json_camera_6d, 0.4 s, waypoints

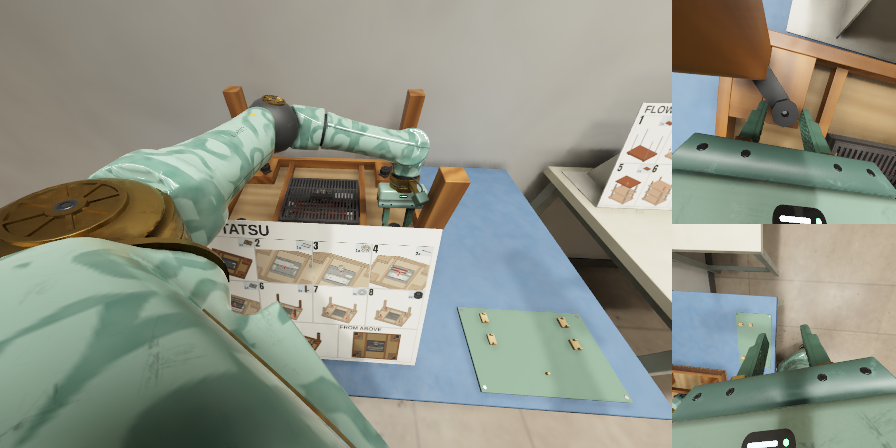R 582 182 94, 18 55 82, 22 79 -58, 45. L 160 8 610, -1 82 58, -100 -3 4, 45. Base. Head 48 50. Camera 546, 0 -64 -77
{"right": {"position": [0.582, 0.182, 0.094], "rotation": [0.958, -0.285, -0.021, 0.221, 0.785, -0.579], "gripper": 0.045}, "left": {"position": [0.160, 0.008, 0.610], "rotation": [-0.051, 0.575, -0.817, -0.999, -0.035, 0.038], "gripper": 0.045}, "base": [0.000, 0.000, 0.000], "head": [0.836, 0.871]}

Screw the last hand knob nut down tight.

{"right": {"position": [0.582, 0.183, 0.094], "rotation": [0.958, -0.285, -0.022, 0.221, 0.785, -0.579], "gripper": 0.045}, "left": {"position": [0.158, 0.008, 0.609], "rotation": [0.775, 0.268, -0.572, -0.592, 0.625, -0.509], "gripper": 0.045}, "base": [0.000, 0.000, 0.000], "head": [0.836, 0.871]}
